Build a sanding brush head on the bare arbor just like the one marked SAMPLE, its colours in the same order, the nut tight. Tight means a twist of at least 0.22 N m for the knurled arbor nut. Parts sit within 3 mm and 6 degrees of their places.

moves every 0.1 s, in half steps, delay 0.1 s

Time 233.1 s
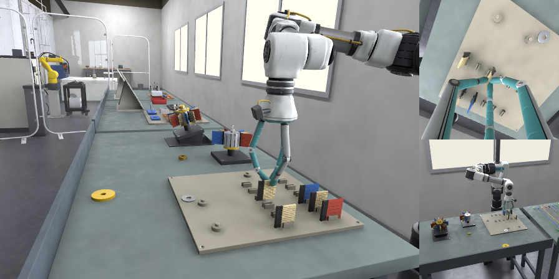C514 R541563406500600500470500595001t500492699i505504699m497504699e560470494

R488364549500450500500
R477390589500410500500
R465428627501376498500m516486491
R457456648501356498500e537522621
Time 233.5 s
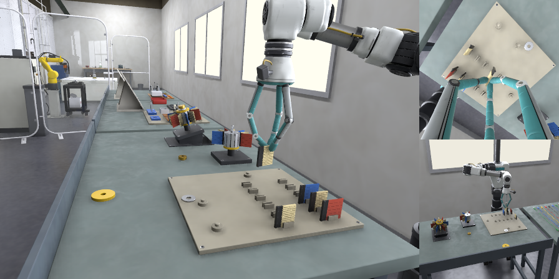C514 R538543414500600499445500584001t500492699i505504699m497504699e563461500

R454474655501346498500e543526619
R454482655503344499500
R455482654502344501500
R455484654502344501500
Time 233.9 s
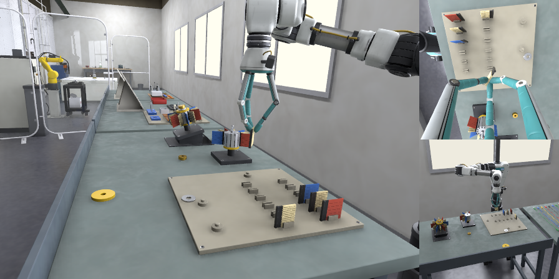C514 R531539438500600499402500520001t500492699i505504699m497504699e570464519

R455486654502344501500e555534594
R457486655503344499500e555528585
R457486655503344499500e553524574
R455484654503344499500e553526569
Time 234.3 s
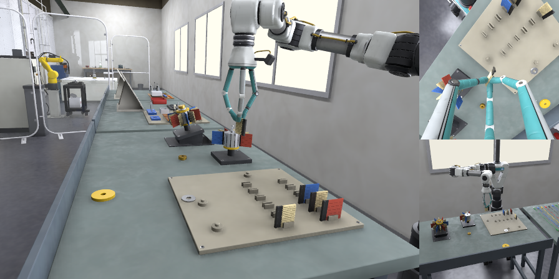C514 R524537462500600499418500442001t500492699i505504699m497504699e578469534

R455484654502346501500e548522559
R456484652500346500500e547522553
R462496639502360501500e541524544
R468516615502382501500e529526533
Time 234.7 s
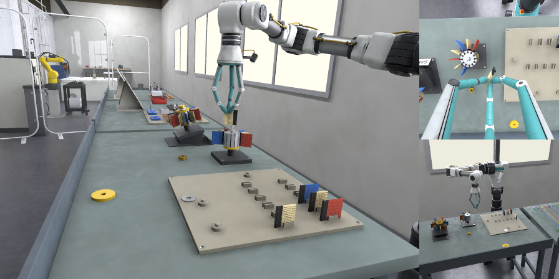C514 R516535486500600499485499401001t500492699i505504699m497504699e586472544

R478540580502416501500t499519493m515486492e521522523
R488556545e512522515
R496554521502476501500
R501536506t500518493i482488491m518487490
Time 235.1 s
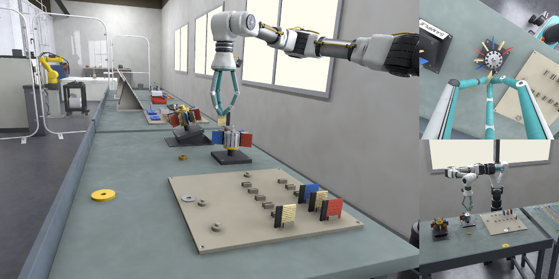C514 R513541498500600499529499404001t500492699i505505699m496504699e590476548

hold
hold
hold
hold
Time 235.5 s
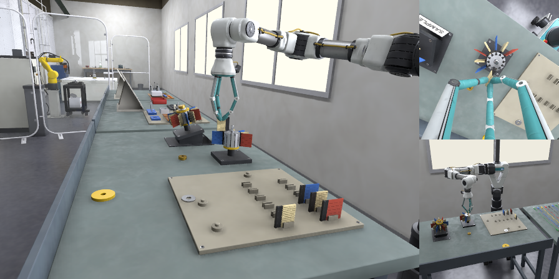C514 R513545499500600500532500405001t500492699i505505699m497505699e590477549

hold
R497500498
R491504499
R489506498
R494508498
R499508497
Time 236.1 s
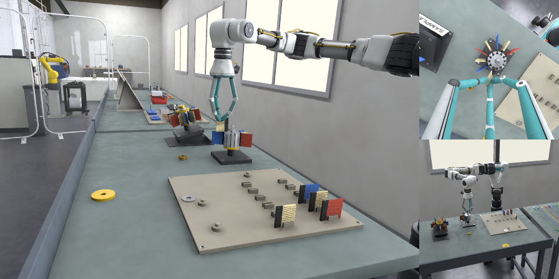C514 R511546499500600500532500405001t500492699i505505699m497505699e590478548

R502510497
hold
hold
hold
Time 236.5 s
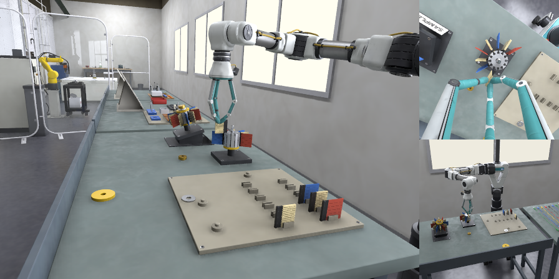C514 R511547499500600500532500405001t500492699i505505699m497505699e589478548

hold
R503512495504500500500
R504528493509502501500
R504544493
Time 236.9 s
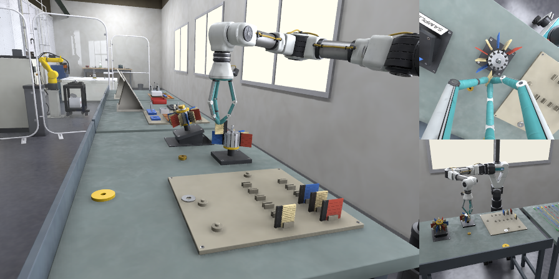C514 R511548499500600501531501405001t500492699i505505699m497505699e589478548

R503550495506502502500
R502546497
R503538499
R504524498502500501500
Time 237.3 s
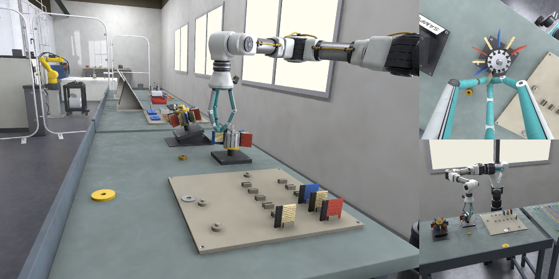C514 R511556498500600504530504405001t500492699i505505699m497505699e588480547

R504512498
hold
hold
hold
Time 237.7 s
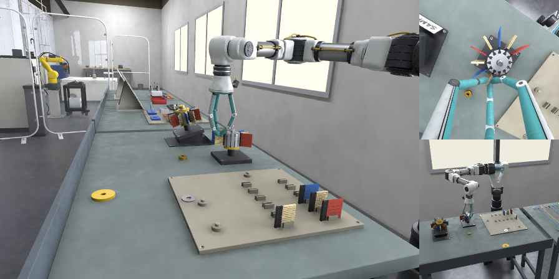C514 R511559498499600505531505405001t500492699i505505699m497505699e588482547

hold
R501498498t500509497i490494496m509493496
Rt500501500i500500501m500500501
Rt500499500i501500500m499500500
R503498499t500498500i501500500m499500500
Rt500498499i501500499m498500499
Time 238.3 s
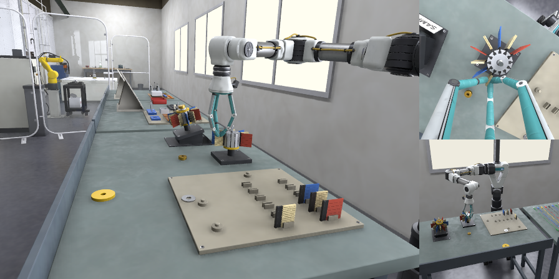C514 R511559498499600505530505405004t500491700i506506700m496506700e588482547

R503494499t500498499i502501499m498501499
R503468499t500492500i507503500m491504500
R505440492500494500500t500493500i508503500
R523424463498470499500i506502501m493502501
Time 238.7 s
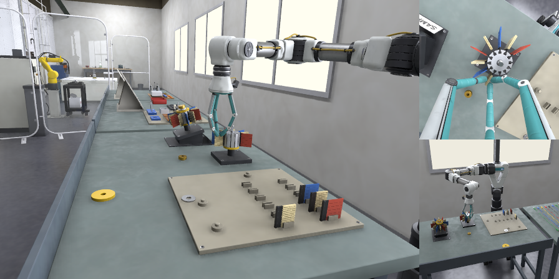C514 R511558499499600505530505405011t500486699i509507699m492507699e588482547

R547428426499438497500m497500500e494474494
R569452390499406494500t500501500e489480488
R584478366500384496500e480486480
R595498354499372494500e473492471
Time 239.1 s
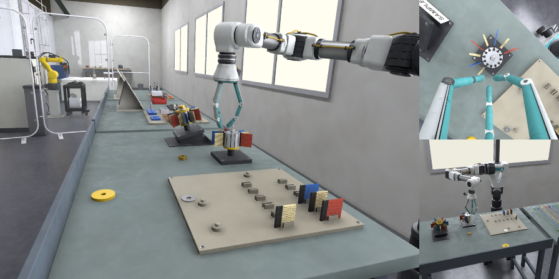C514 R516548490499600504553504415023t500482699i515509700m485509699e587478546

R599506347499366494500e466494464
R599510347499366494500e459494456
R600510345499364494500
R600512345499364494500
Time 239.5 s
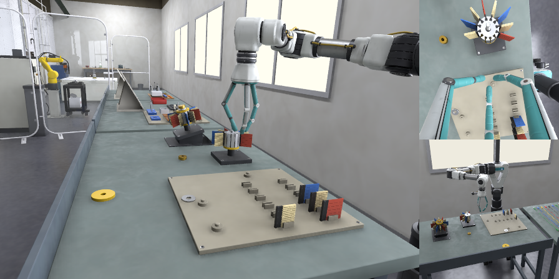C514 R530548468499600503595502468022t500483699i515509700m485509699e582476541

R600512345499364494500
R600512345498364496500e441502413
R600512345498366496500e440500403
R600512345498364496500e441500394
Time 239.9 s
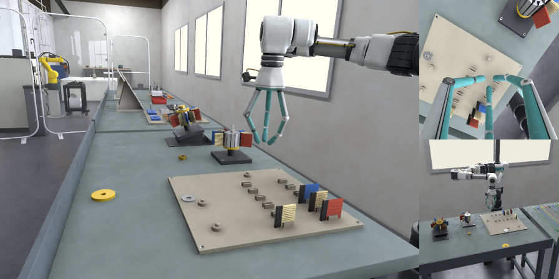C514 R544551444499600503592500538022t500483699i515509700m485509699e573476529

R600512345498364496500e443504384
R599512347498364496500e447506370
R599514347498366496500e452514366
R596526352498370496500e460520361
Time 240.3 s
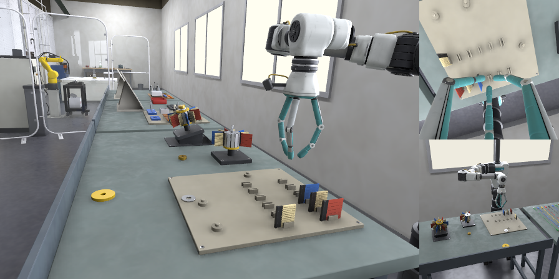C514 R559553420499600502544499590022t500483699i515509700m485509699e564476510

R588538364497380498500e469532365
R567554398497410498500e480538400
R543562435497442501500
R522550469
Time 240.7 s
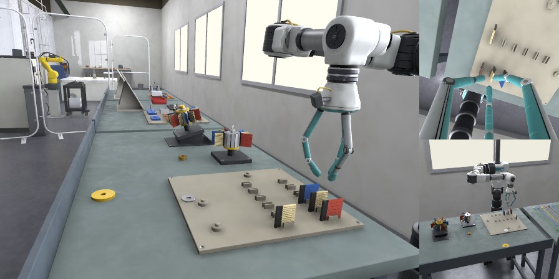C514 R572558399500600501482499598022t500483699i515509700m485509699e558479489

hold
R505512496
hold
hold
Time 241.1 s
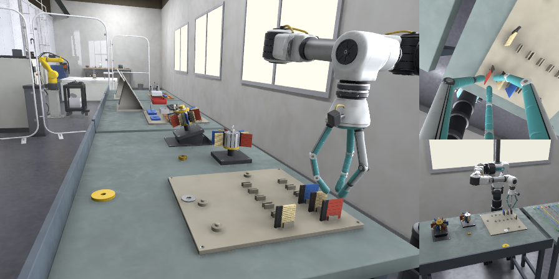C514 R575564395500600500470500595022t500483699i515509700m485509699e557483485

hold
R504516498t500502500i497498500m502499500
R506530499501502498500t500504500i496497500m504497500
R506534499i496497500
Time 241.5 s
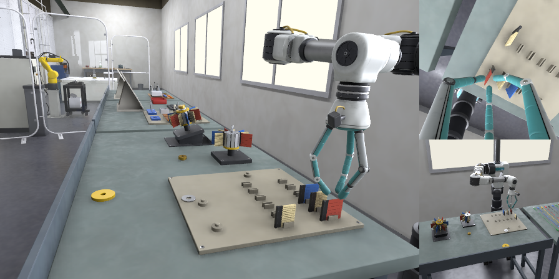C514 R575565395500600500470500595020t500484699i514508700m486509699e557484485

R504526498t500504500i495497500m504498500
R504514498t500504500i495497500m504498500
Rt500504500i495497500m504498500
Rt500504500i495497500m504498500
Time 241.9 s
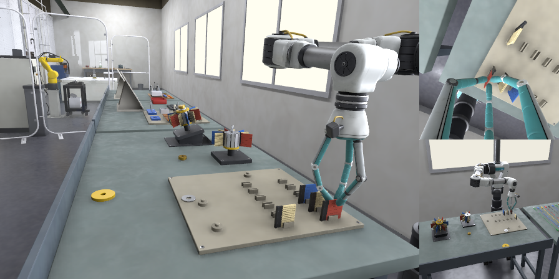C514 R575570395501600500470500595007t500489699i508504700m491505699e557487484

Rt500504500i495497500m504498500
Rt500499500i500500499m504497500
Rm504497500
Rt500505498i493495497m505497497
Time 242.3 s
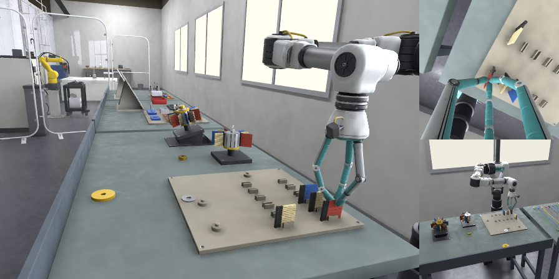C514 R575570395501600500470500595003t500490699i506504700m494504700e557487484

Rt500512496i484491494m512493494
R501490498t500518494i477487490m519489490
R501478498i478487489m520489490
R501450498t500516494
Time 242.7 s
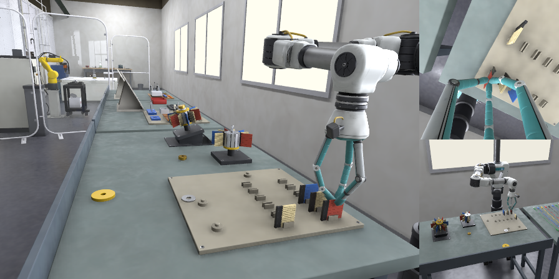C514 R575569395501600500470500595000t500493699i503503699m495503699e557487484

R503422499
R500386500499502502500
R495360511500510500500e509418523
R475366543500534500500
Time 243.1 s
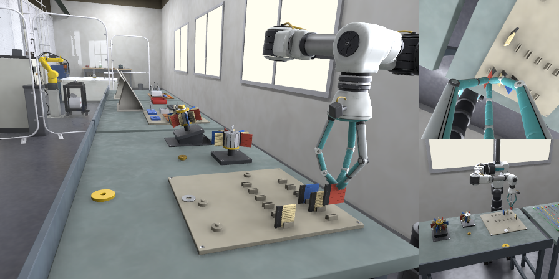C514 R575558395500600500471500596000t500493699i503503699m495503699e557482485

R453390582500562500500
R434428617500588500500e534458630
R420456639501604498500
R413474649501612498500
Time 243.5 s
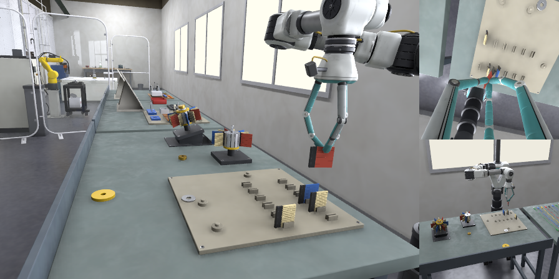C514 R567542407500600499502501600000t500493699i503503699m495503699e560471496

R411482652503616499500
R411486652502618501500e562504634
R411486652502618501500e568502625
R411484652502618501500
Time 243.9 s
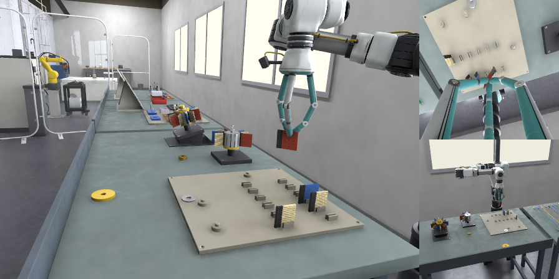C514 R553539431501600499559500581000t500493699i503503699m495503699e568470519

R411486652502618501500
R409486651502618501500
R409486651502618501500e561510576
R411486652502618501500
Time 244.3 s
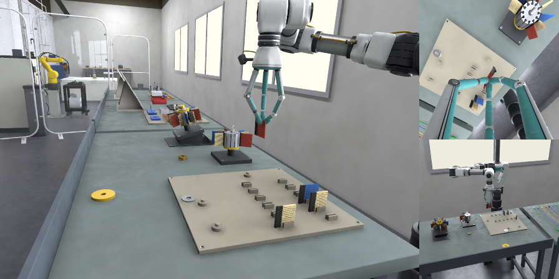C514 R539537454500600499595500530000t500493699i503503699m495503699e578471535

R411486652502616501500
R411486652502616501500
R414490647503612499500
R427508624502596501500e524510525
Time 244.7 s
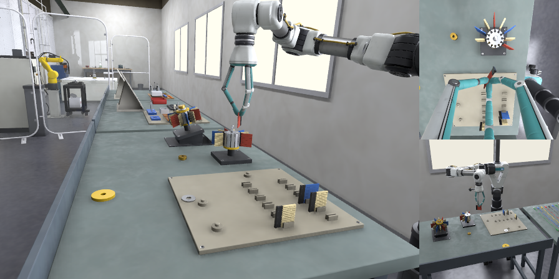C514 R525535478500600499595500469000t500493699i503503699m495503699e587473545

R446528596502574501500
R468548558502546501500
R486558529
R496546510
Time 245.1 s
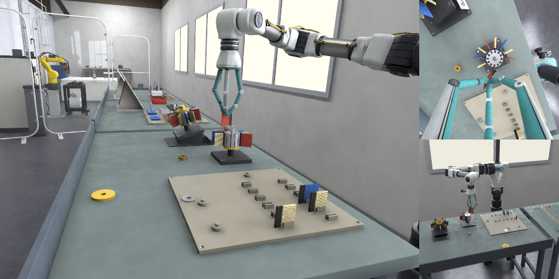C514 R517540493500600499576499436000t500493699i503503699m495503699e590475548

hold
R501510498
R504502498
R504500498502500501500
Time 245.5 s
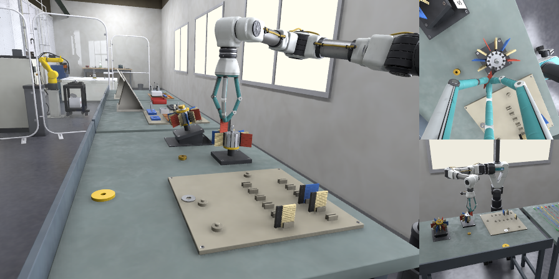C514 R516545494500600500575500434000t500493699i503503699m495503699e590477548

hold
hold
R498500496
R496502495
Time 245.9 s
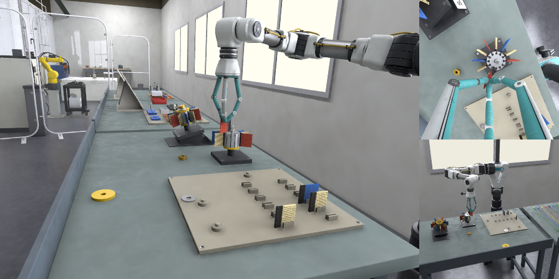C514 R516545493500600500575500434000t500493699i503503699m495503699e590477548

R495506492
R499508494
R500508496
R502508497
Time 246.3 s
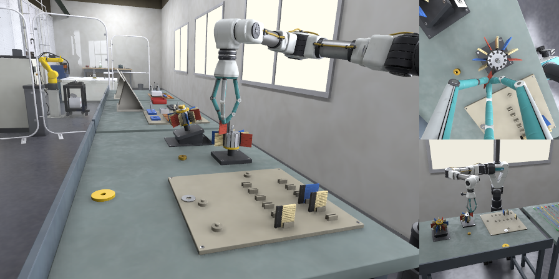C514 R515546493500600500575500434000t500493699i503503699m495503699e589477548

hold
hold
hold
R503498499
hold
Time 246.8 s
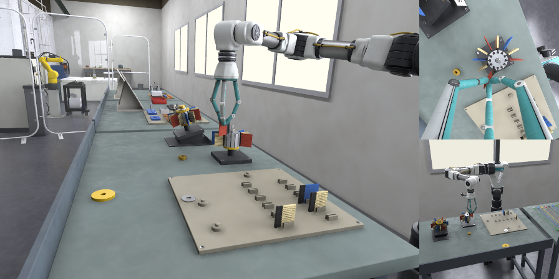C514 R515548493500600500575500434000t500493699i503503699m495503699e589478548

hold
R502512497500496500500
R503528495503494499500
R503544495
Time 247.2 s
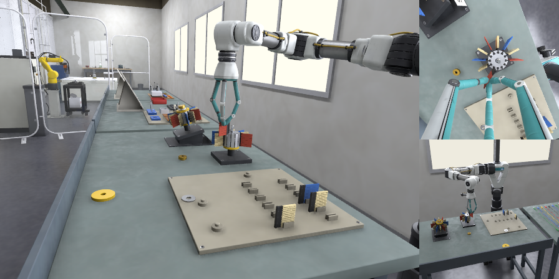C514 R515548493500600500575500434000t500493699i503503699m495503699e589478548

R502550497503498499500
R501546498
R501540498
hold
